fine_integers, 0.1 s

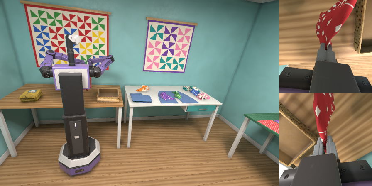R 469 -165 278, -9 7 -99, 64 77 -1, 11. L 368 -84 279, 8 -3 -100, -43 -90 -1, 4. Base. Camera -1505 -201 881, 86 -32 -39, -31 -95 9
46852,-16484,27822,-10372,-28530,-492,1062,36772,-8365,27880,30491,-6848,1389,370,0,0,0

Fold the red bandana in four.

46727,-16527,27805,-10381,-28537,-494,523,36694,-8406,27948,30485,-6866,1402,161,2,0,-1206
